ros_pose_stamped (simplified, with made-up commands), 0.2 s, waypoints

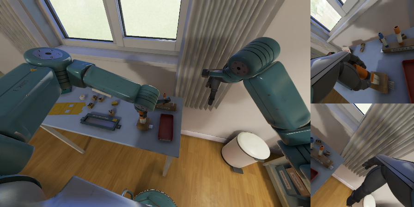R 565 -108 247, 0 0 -100, 100 0 0, 96, tips 15 -12 123, 21 106 124, 4 106 125. L 467 184 122, 0 0 -100, -66 -75 0, 35, tips 15 -21 124, 25 -72 125, 6 -71 125. Base. Camera 167 23 546, 66 20 -73, 29 -96 0
right_pose: {position: {x: 0.5654, y: -0.1075, z: 0.2467}, orientation: {x: -0.707, y: -0.707, z: 0.000, w: 0.000}}
right_gripper: {position: 0.0960}
right_thumb: {thumb_x: 0.0150, thumb_y: -0.0120, thumb_z: 0.1231}
right_index: {index_x: 0.0212, index_y: 0.1056, index_z: 0.1243}
right_middle: {middle_x: 0.0040, middle_y: 0.1063, middle_z: 0.1253}
left_pose: {position: {x: 0.4667, y: 0.1841, z: 0.1225}, orientation: {x: -0.936, y: 0.352, z: 0.002, w: 0.001}}
left_gripper: {position: 0.0354}
left_thumb: {thumb_x: 0.0148, thumb_y: -0.0210, thumb_z: 0.1243}
left_index: {index_x: 0.0246, index_y: -0.0717, index_z: 0.1252}
left_middle: {middle_x: 0.0057, middle_y: -0.0711, middle_z: 0.1250}
base: {forward: 0.0000, left: 0.0000, turn_left: 0.000}

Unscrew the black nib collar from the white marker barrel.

right_pose: {position: {x: 0.5652, y: -0.1074, z: 0.2472}, orientation: {x: -0.707, y: -0.707, z: 0.000, w: 0.000}}
left_pose: {position: {x: 0.4666, y: 0.1842, z: 0.1227}, orientation: {x: -0.865, y: 0.502, z: -0.001, w: -0.003}}
left_gripper: {position: 0.0371}
left_thumb: {thumb_x: 0.0148, thumb_y: -0.0208, thumb_z: 0.1243}
left_index: {index_x: 0.0239, index_y: -0.0720, index_z: 0.1252}
left_middle: {middle_x: 0.0065, middle_y: -0.0730, middle_z: 0.1249}
base: {forward: -0.0001, left: 0.0000, turn_left: 0.000}
